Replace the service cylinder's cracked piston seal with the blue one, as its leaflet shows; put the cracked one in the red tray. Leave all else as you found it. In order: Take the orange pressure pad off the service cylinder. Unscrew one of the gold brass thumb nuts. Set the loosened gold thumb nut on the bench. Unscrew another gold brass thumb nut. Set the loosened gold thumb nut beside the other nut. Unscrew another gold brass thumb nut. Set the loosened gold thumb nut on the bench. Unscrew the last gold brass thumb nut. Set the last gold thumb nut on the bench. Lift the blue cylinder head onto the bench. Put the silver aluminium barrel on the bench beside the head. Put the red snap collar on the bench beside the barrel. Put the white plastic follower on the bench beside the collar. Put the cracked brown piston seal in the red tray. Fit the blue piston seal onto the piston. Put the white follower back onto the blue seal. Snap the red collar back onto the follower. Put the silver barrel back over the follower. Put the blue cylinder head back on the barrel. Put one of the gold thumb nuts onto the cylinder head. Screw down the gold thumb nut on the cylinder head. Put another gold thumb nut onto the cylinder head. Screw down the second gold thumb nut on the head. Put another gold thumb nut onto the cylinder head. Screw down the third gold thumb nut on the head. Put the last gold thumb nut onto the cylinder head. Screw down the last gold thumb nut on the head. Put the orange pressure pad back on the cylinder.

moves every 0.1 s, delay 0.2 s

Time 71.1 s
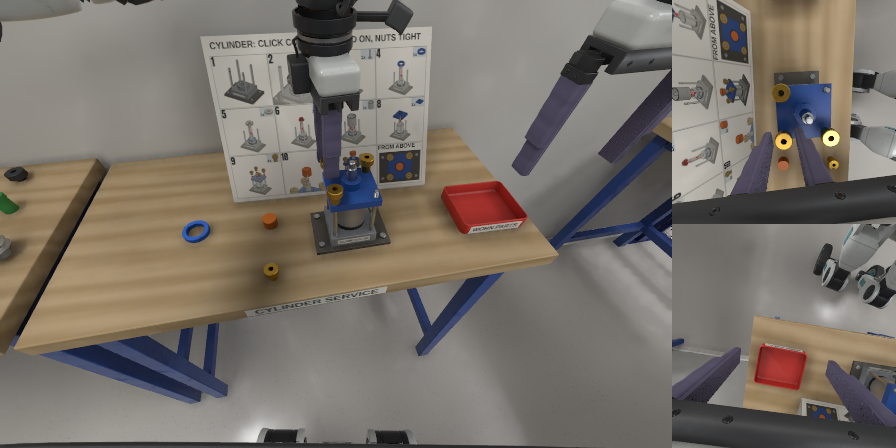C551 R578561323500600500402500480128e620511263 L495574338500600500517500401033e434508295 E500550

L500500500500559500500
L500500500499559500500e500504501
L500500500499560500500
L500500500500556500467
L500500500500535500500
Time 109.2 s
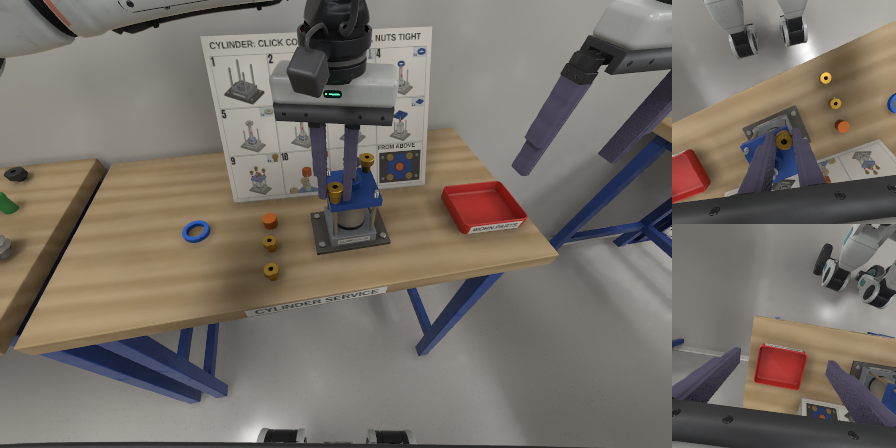C551 R578561323500600500402500480128e620511263 L498574321500600500400500509024e428514296 E500550

L500499500500453500500
L500500500500443500500
L500499500500440500500
L500499500500440501500e502487495
L500499500500441501500
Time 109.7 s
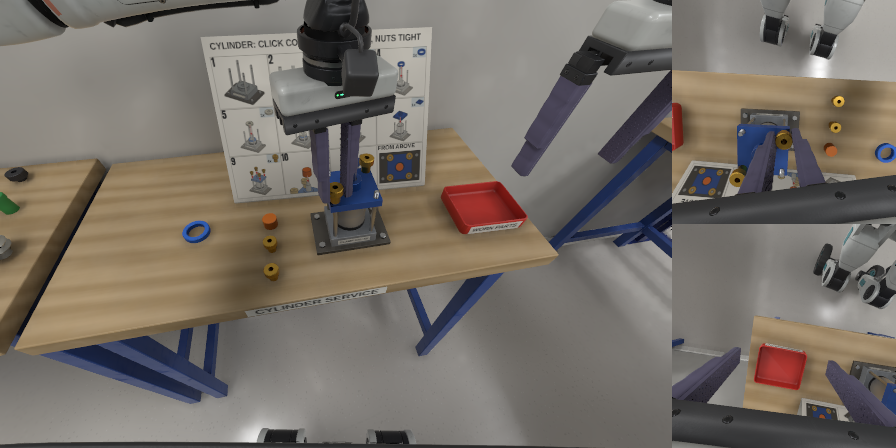C551 R578561323500600500402500480128e620511263 L499574321500600500412500452024e428511295 E500550

L500500500500441500500
L500500500500440500500
L500500500500440501500
L500500500500440501500e504486494
L500500500500440500500
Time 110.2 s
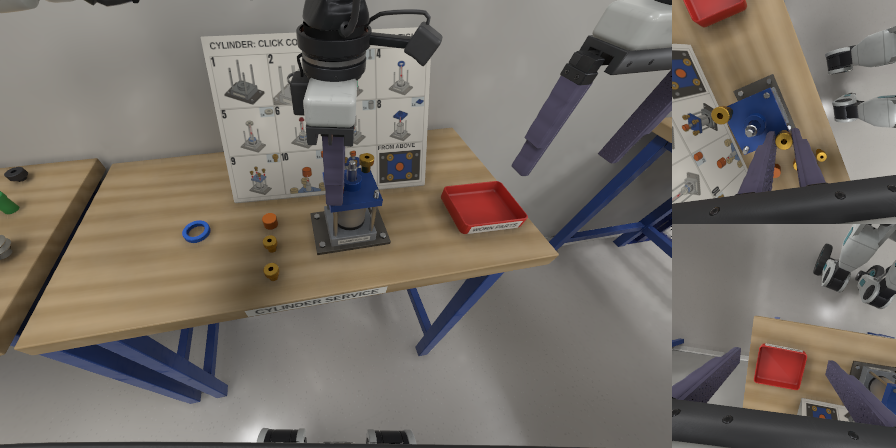C551 R578561323500600500402500480128e620511263 L499574321500600500505500400024e429505293 E500550

L500500500500441500500
L500500500500441500500
L500500500500440500500e506484491
L500500500500440500500
L500499500500441501500
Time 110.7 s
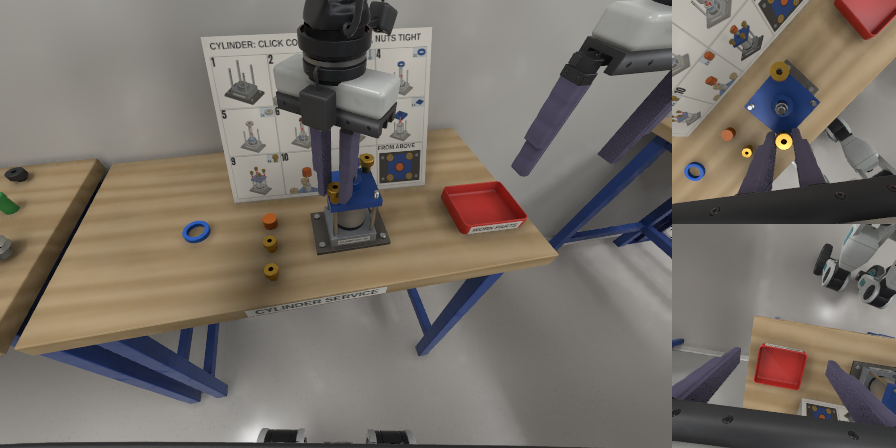C551 R578561323500600500402500480128e620511263 L499574321500600500592500461024e431499290 E500550

L500499500500441501500
L500499500500440500500
L500498500500440501500
L500498500500441501500e513483488
L500497500500441500500
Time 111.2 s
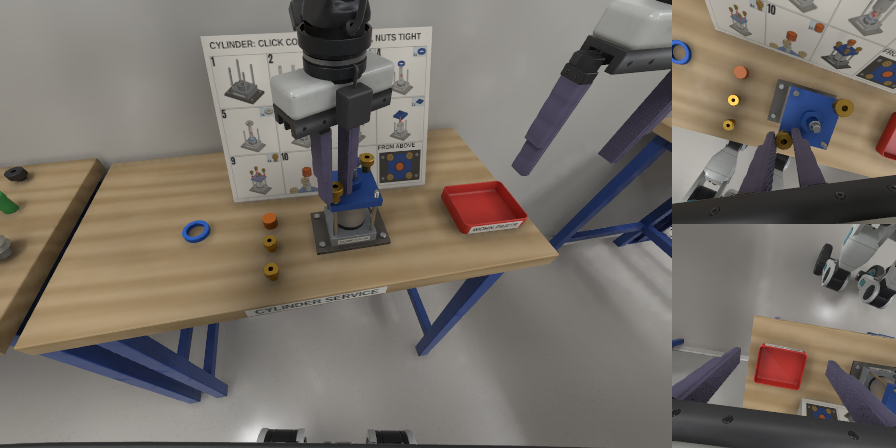C551 R578561323500600500402500480128e620511263 L499574321500600500582500557024e435491285 E500550

L500497500500444501500
L500497500500465501500
L500498500500488500500
L499500500
hold
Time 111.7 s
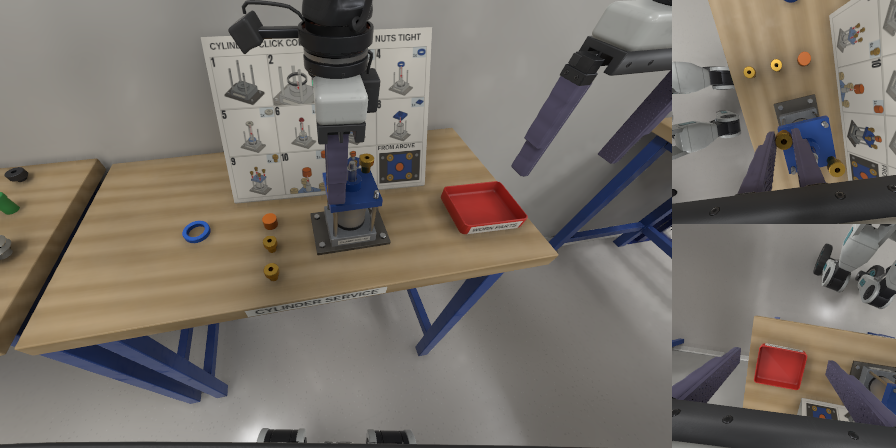C551 R578561323500600500402500480128e620511263 L499573321500600500488500599024e441484280 E500550

hold
L500496500
L499492499500504500500
L495492495500524500500
L490495490500546500500
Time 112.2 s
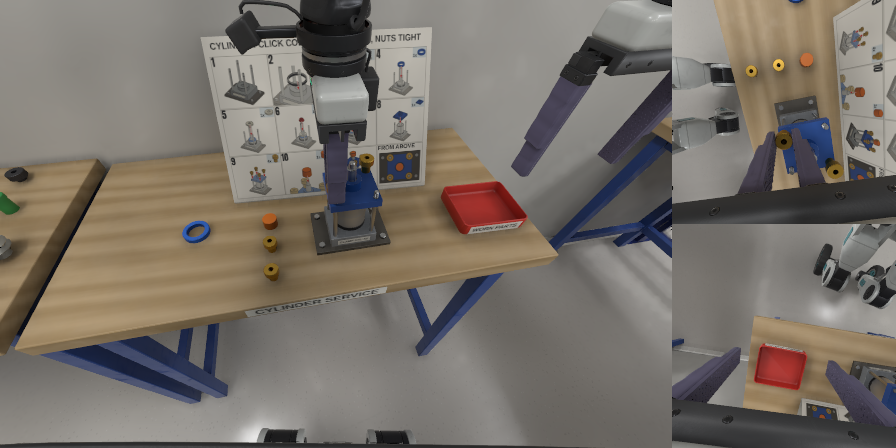C551 R578561323500600500402500480128e620511263 L498573321500600500487500599024e440483279 E500550

L484502485500557500500
L480508481500558500500
L480515481499558500500
L483521483499558500500
L486525487500558500500e479519508
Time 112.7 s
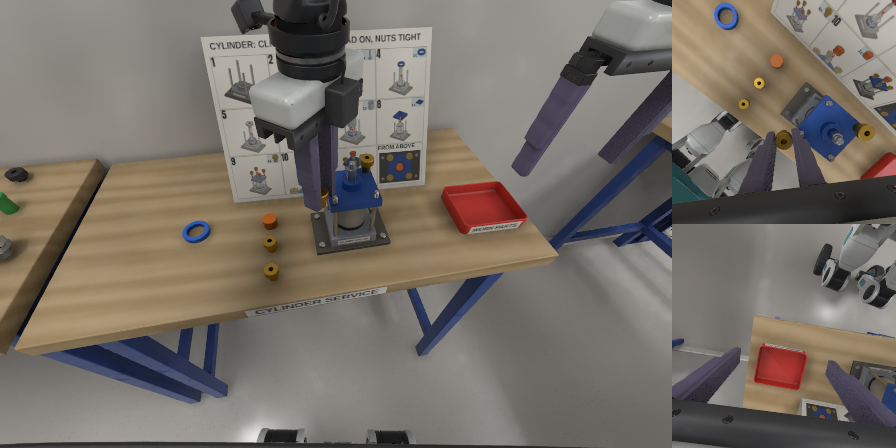C551 R578561323500600500402500480128e620511263 L492572315500600500561500579024e428486281 E500550

L488527489500558500500e484519508
L491529491500559500500
L493531493500559500500
L495532495500558500500
L497530497500558500500e495525511
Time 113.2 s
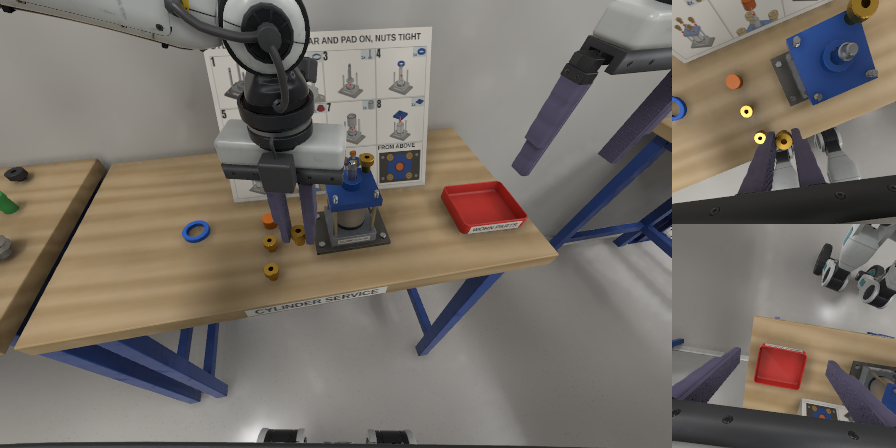C551 R578561323500600500402500480128e620511263 L485586308500600500598500481024e416497286 E500550

L498528498500558500500e498522509
L499524499500554500500e498519507
L500517500500534500500e499514505
L500511500500512500500e500507503
Le501501501
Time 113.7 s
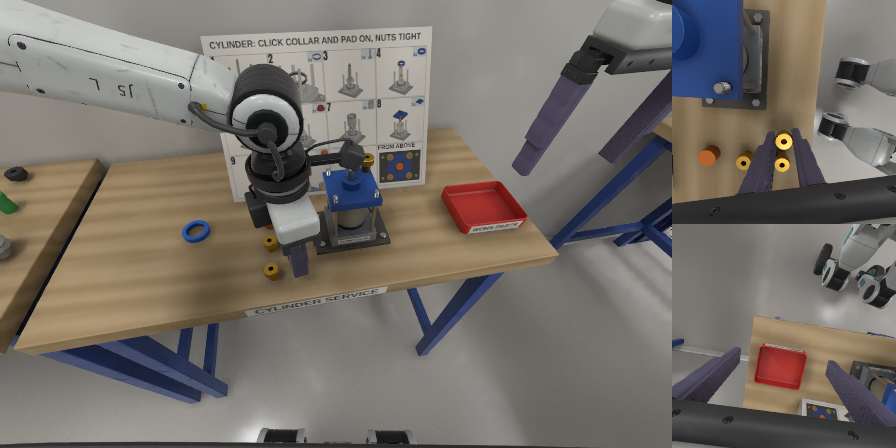C551 R578561323500600500402500480128e620511263 L483601306500600500530500404024e414510291 E500550

L500501500500500500500
hold
hold
L500501500500500500512
hold
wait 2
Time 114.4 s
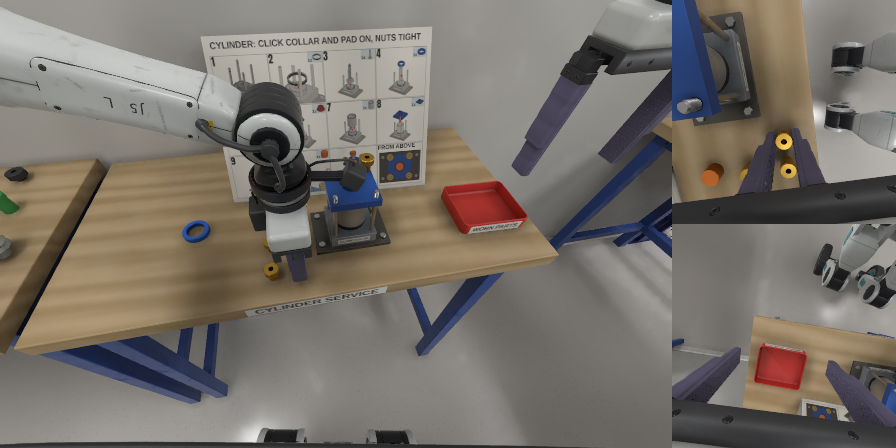C551 R578561323500600500402500480128e620511263 L483604306500600500519500402024e414511292 E500550

hold
L500500500
L500494500
L500484500
L501471501500505500497
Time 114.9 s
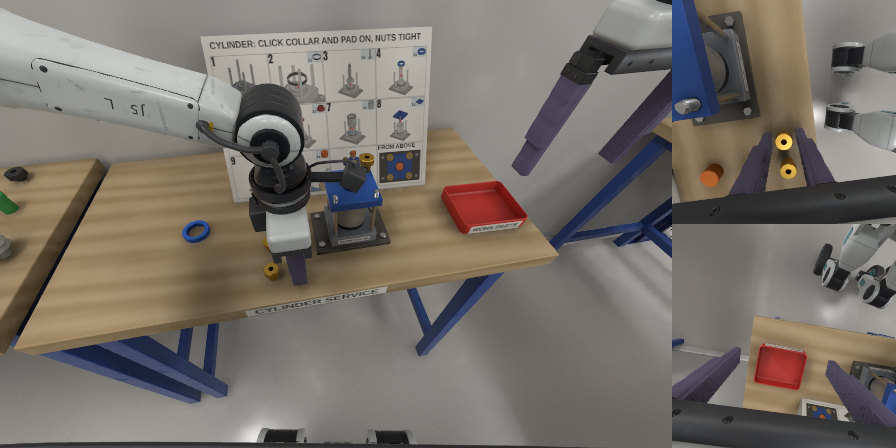C551 R578561323500600500402500480128e620511263 L483604306500600500519500402036e414512292 E500550

L502460502499513500500
L504452505499521500500
L507450508500527500500
L511451513500531500500
L516454519500535501500e520489502
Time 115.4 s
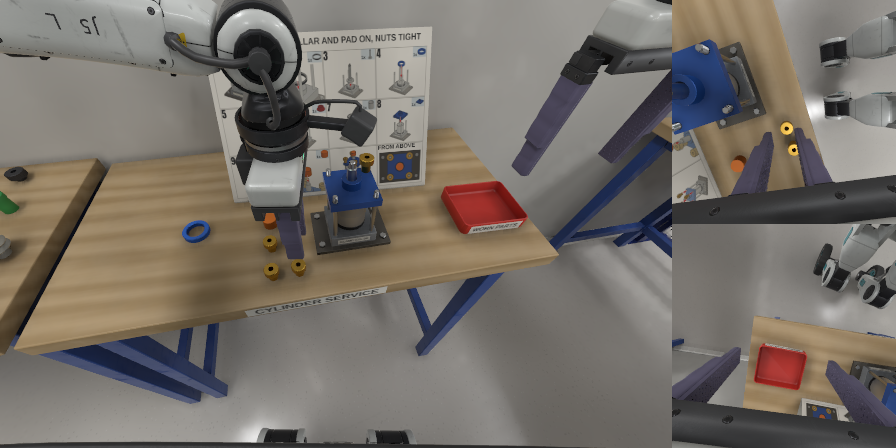C551 R578561323500600500402500480128e620511263 L484584308500600500495500400033e412506289 E500550

L521459525500539501500e528492505
L526466530500542500500e535498508
L529475535500544500500
L532485538500545500500
L533498539501544500500
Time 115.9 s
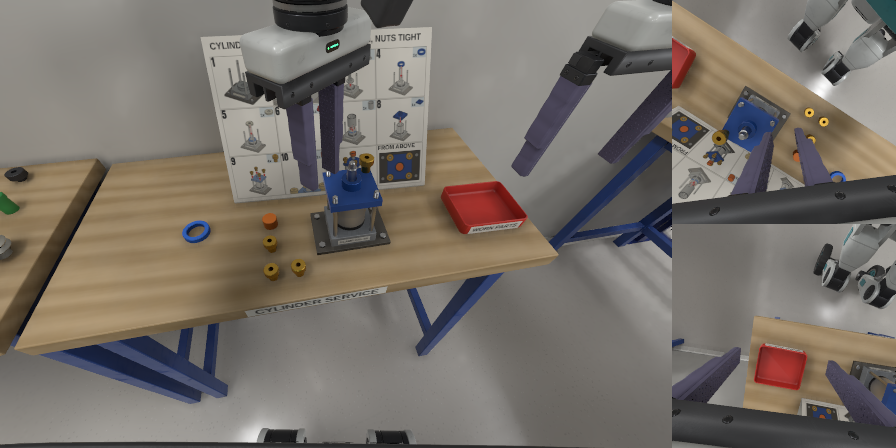C551 R578561323500600500402500480128e620511263 L495562321500600499431500427033e424502291 E500550

L531511537501544500500
L525522530501543500500
L517529521502541500500
L509529512502537499500
L503524505501534499500
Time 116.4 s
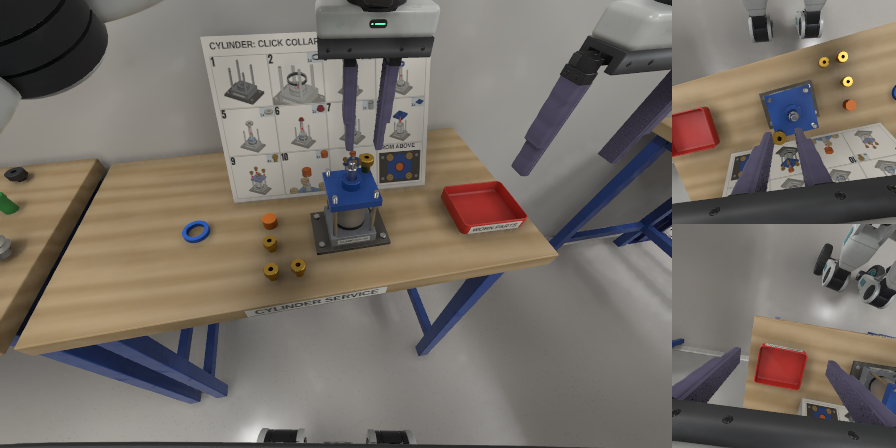C551 R578561323500600500402500480128e620511263 L510565338500600498400500501033e450510295 E500550

L500517502501529500500
L500510501501524500500
L500505500501517500500
hold
L500501500
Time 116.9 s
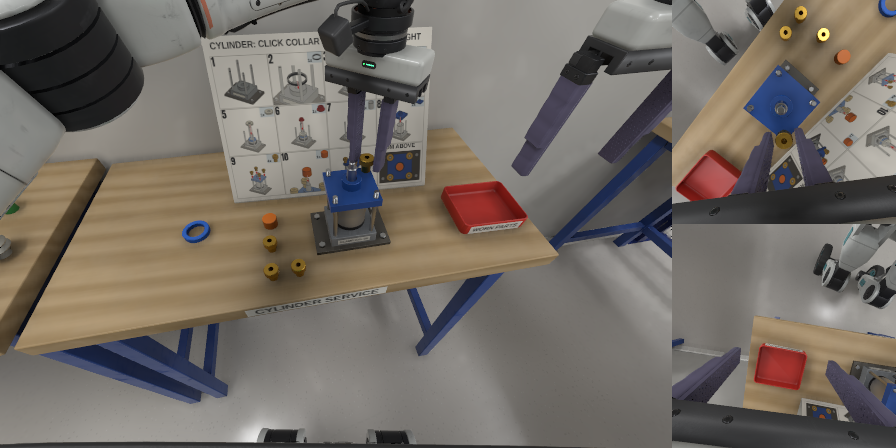C551 R578561323500600500402500480128e620511263 L512575341500600500416500554033e452517297 E500550

hold
hold
L500500500500500500467
hold
hold
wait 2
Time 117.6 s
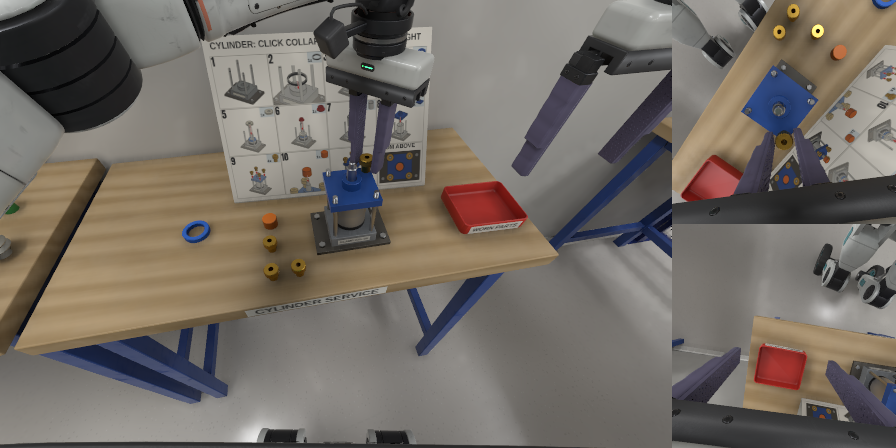C551 R578561323500600500402500480128e620511263 L512575341500600500417500556024e451517297 E500550

hold
L500500500500487500500
L500500500500463500500
L500500500500446500500e501493498
L500500500500441500500
L500500500500440500500
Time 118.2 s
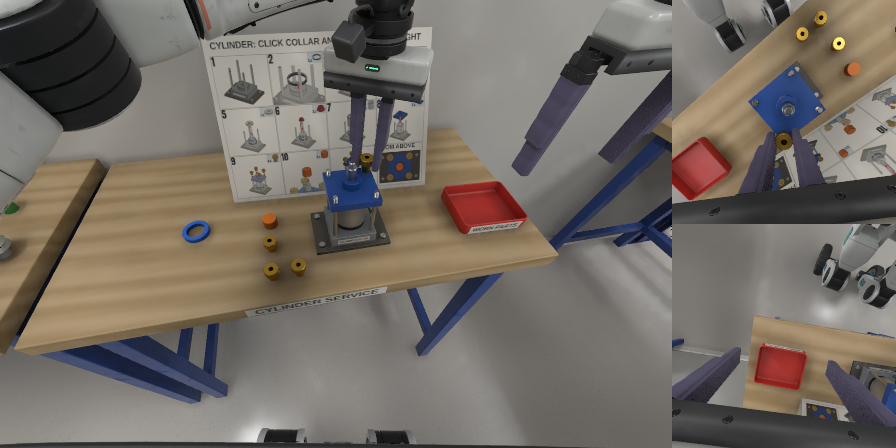C551 R578561323500600500402500480128e620511263 L512575341500600500403500524023e451517297 E500550

L500500500500440500500
L500500500500440500500
L500500500500441500500
L500500500500441500500
L500500500500440500500
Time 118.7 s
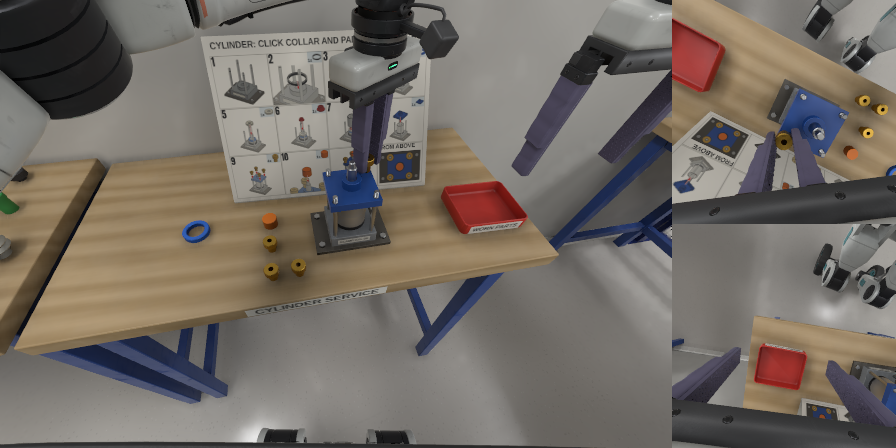C551 R578561323500600500402500480128e620511263 L512575341500600500437500423023e452514296 E500550

L500500500500440500500
L500500500500440500500
L500500500500441500500
L500500500500441500500e503492497
L500500500500440500500
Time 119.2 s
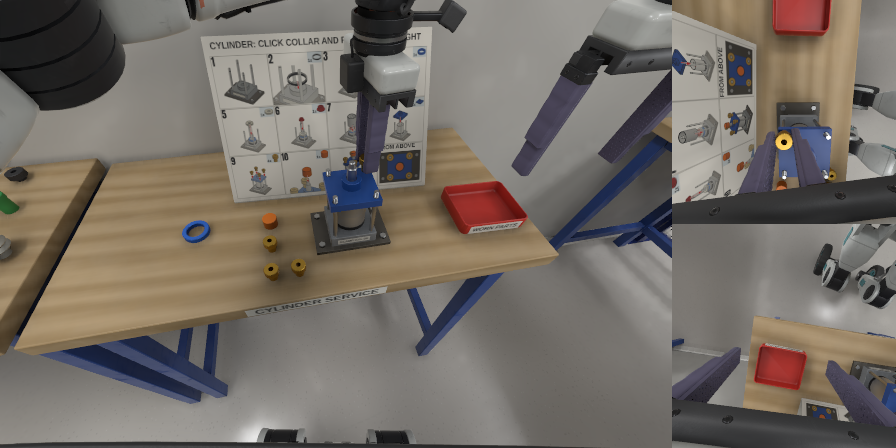C551 R578561323500600500402500480128e620511263 L512575341500600500542500409023e452512295 E500550

L500500500500440500500
L500500500500441500500
L500500500500440500500
L500500500499440500500
L500500500499441500500
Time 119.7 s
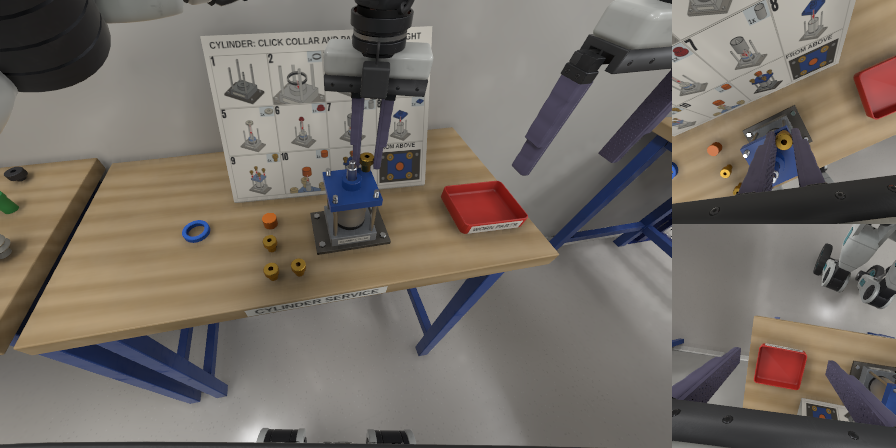C551 R578561323500600500402500480128e620510263 L512575341500600500600500498023e453508294 E500550

L500500500500441501500
L500500500500440501500e505491495
L500500500500440501500
L500500500500440501500
L500500500500440501500
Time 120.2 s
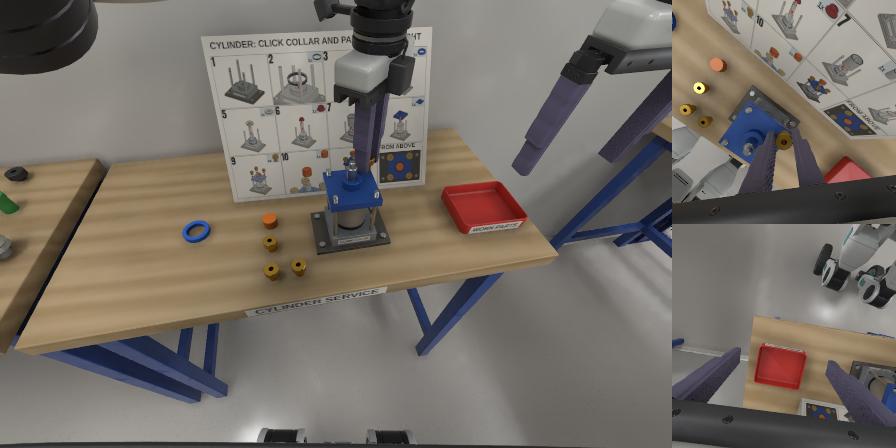C551 R578561323500600500402500480128e620511263 L512575341500600500545500589023e455505292 E500550

L500500500499441500500
L500500500500454500510
L500500500500478500500
L500500500499494500500
hold
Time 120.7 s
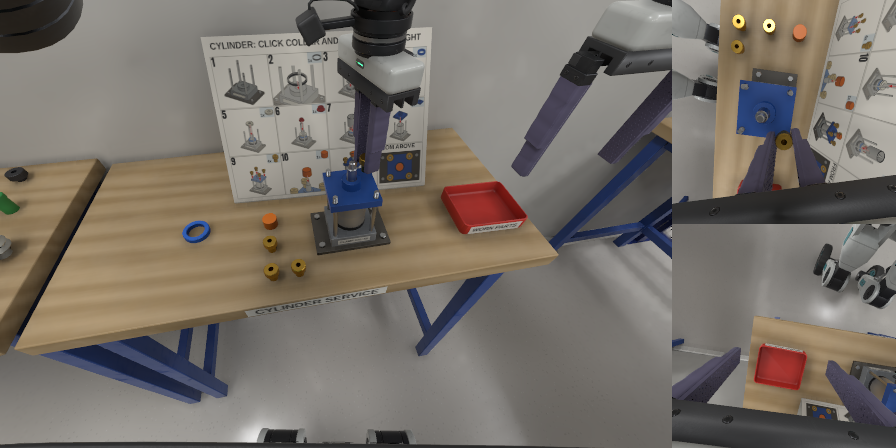C551 R578561323500600500402500480128e620511263 L512575341500600500452500588023e456502290 E500550

L500500500
hold
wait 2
L500500500500525500500
L500500500501550500500
L500500500501559500500
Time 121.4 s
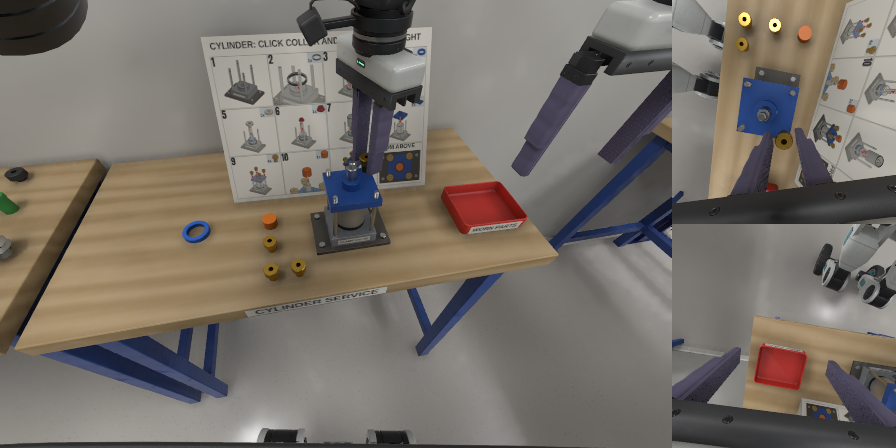C551 R578561323500600500402500480128e620511263 L512575341500600499450501587033e457502290 E500550

L500500500500560500500
L500500500500560500500
L500500501500559500500
L500500500500559500500e499504502
L500500500500560500500
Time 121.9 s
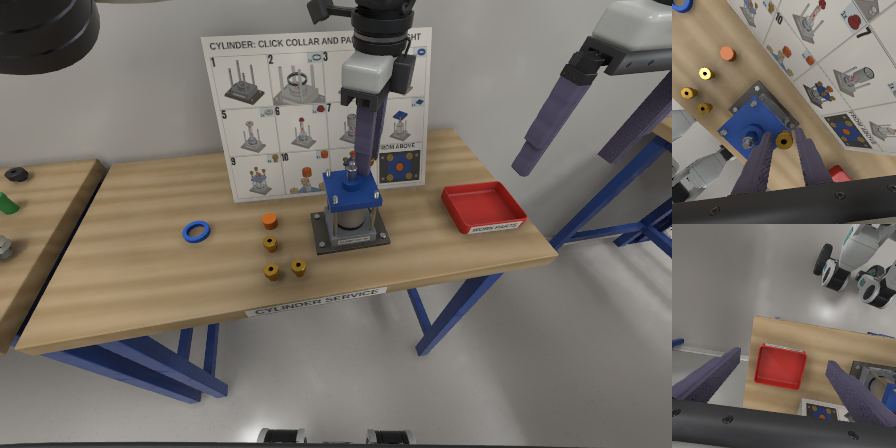C551 R578561323500600500402500480128e620511263 L512575341500600500550500587033e454505292 E500550

L500500500500560500500
L500500500500559500500
L500500500500559500500
L500500500500560500500
L500501500500560500500
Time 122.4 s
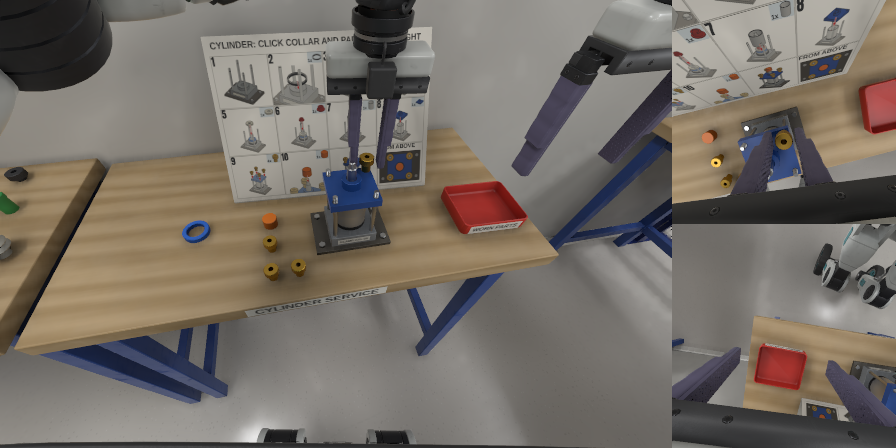C551 R578561323500600500402500480128e620511263 L512575341500600500600500504033e453508294 E500550

L500500500500559500500
L500500500499559500500
L500500500499560500500
L500500500500560500500
L500500500500559500500
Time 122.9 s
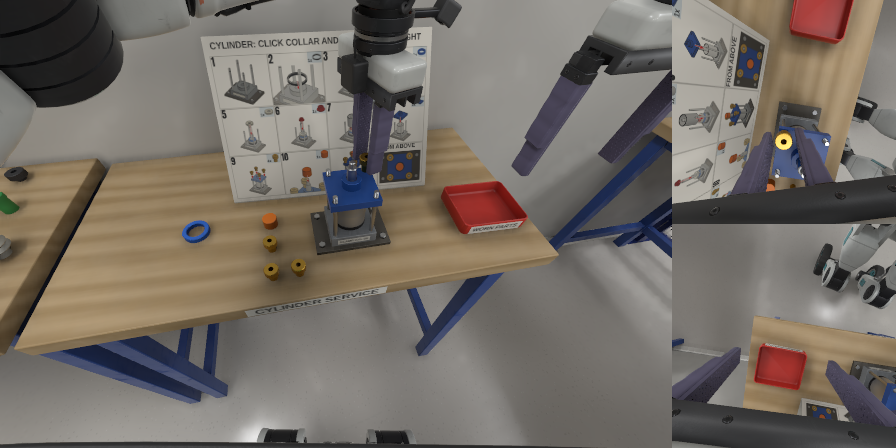C551 R578561323500600500402500480128e620511263 L512575341500600500548500412033e453512295 E500550

L500500500500559500500e500502501
L500500500500560500500
L500500500500560500500
L500500500499555500467
L500500500499534500500
